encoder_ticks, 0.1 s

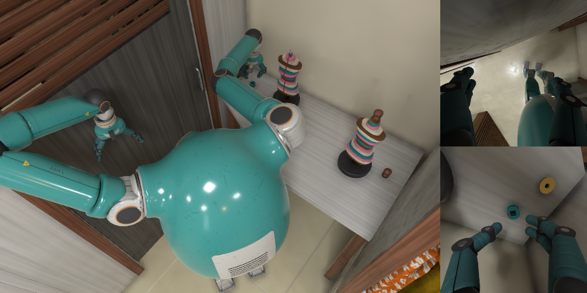R joints 91 -2 105 69 -74 -79 -111, 575 -384 67, 14 -4 -99, 52 86 4, 39, tips 0 -28 145, 12 28 147, -12 28 147. L joints -6 140 33 137 -53 66 -29, 266 245 277, 6 8 -100, 6 -100 -8, 126, tips 0 75 145, 12 -74 147, -12 -74 147. Torso joints 485. Base. Camera -437 67 1113, 55 -13 -82, -37 -92 -10
3079,2026,3238,2838,1206,1152,790,39,0,-28,145,12,28,147,-12,28,147,1978,3638,2419,3606,1450,2794,1721,126,0,75,145,12,-74,147,-12,-74,147,485,0,0,2048

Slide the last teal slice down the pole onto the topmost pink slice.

3062,2064,3230,2755,1183,1123,776,39,0,-28,145,12,27,146,-12,27,147,1978,3638,2420,3605,1450,2793,1721,126,0,75,145,12,-74,147,-12,-74,147,485,0,0,2048
